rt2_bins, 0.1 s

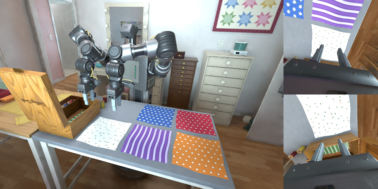R 533 7 197, 0 0 -100, 98 19 0, 45. L 500 180 196, 0 0 -100, 98 19 0, 45. Base. Camera 1037 616 590, -80 -42 -42, -48 88 3

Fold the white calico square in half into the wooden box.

0 128 128 128 128 128 128 151 128 128 128 128 128 128 151 128 128 129
